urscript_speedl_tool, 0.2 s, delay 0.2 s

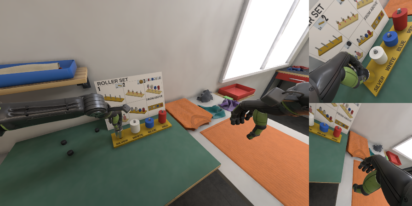R 300 265 267, 0 100 -1, -8 1 100, 49, tips 14 15 124, 21 79 125, 4 79 125, -13 80 122, -28 81 110. L -187 392 413, 0 100 1, -1 1 -100, 15, tips 15 -33 124, 21 -61 125, 4 -64 125, -13 -58 121, -28 -60 109. Base. Head 0 32. Camera 496, 0 52 85, 100 0 0

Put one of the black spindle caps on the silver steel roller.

speedl(in_tool([0.000, 0.000, 0.000, 0.00, 0.00, 0.00]), a=5) # right
rq_move(123) # right
set_thumb([0.000, 0.000, 0.000]) # right
set_index([0.000, 0.000, 0.000]) # right
set_middle([0.000, 0.000, 0.000]) # right
set_ring([0.000, 0.000, 0.000]) # right
set_little([0.000, 0.000, 0.000]) # right
speedl(in_tool([0.001, 0.003, 0.004, 0.00, 0.00, 0.00]), a=5) # left
rq_move(254) # left
set_thumb([0.000, 0.000, 0.000]) # left
set_index([0.000, 0.000, 0.000]) # left
set_middle([0.000, 0.000, 0.000]) # left
set_ring([0.000, 0.000, 0.000]) # left
set_little([0.000, 0.000, 0.000]) # left
set_base([0.000, 0.000, 0.00])
set_head([0.00, 0.00])
